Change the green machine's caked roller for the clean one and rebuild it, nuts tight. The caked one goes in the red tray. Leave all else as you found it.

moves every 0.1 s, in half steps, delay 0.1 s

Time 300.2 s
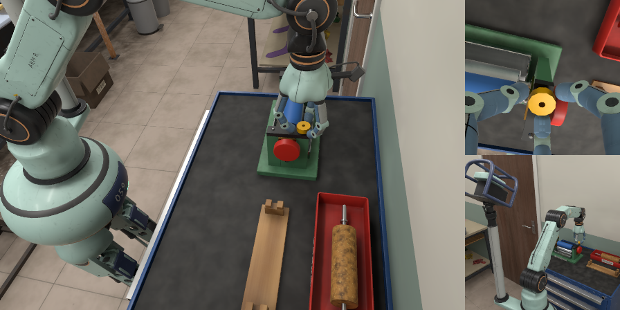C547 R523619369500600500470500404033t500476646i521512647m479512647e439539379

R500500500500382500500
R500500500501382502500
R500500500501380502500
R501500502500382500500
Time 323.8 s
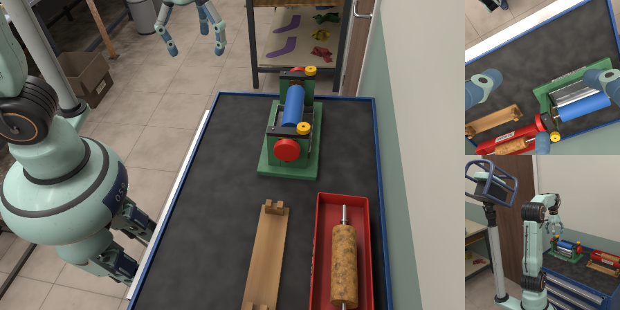C547 R473583398500600500593500536090t500447647i546526647m454527647e388512387

hold
hold
hold
hold
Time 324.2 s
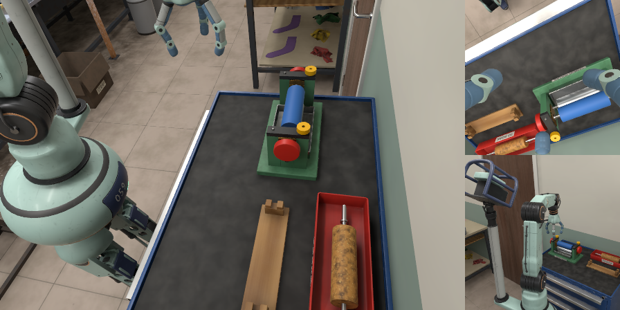C547 R473583398500600500593500536090t500447647i546526647m454527647e388512387

hold
hold
hold
hold
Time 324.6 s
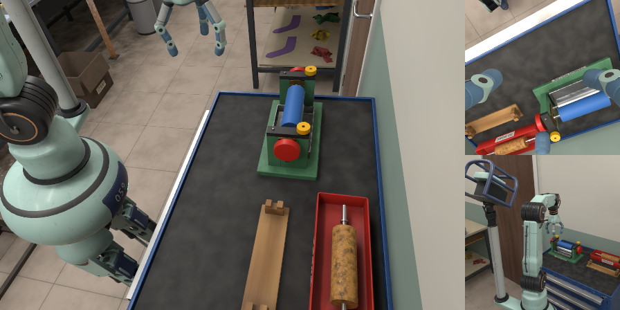C547 R473583398500600500593500536090t500447647i546526647m454527647e388512387

done
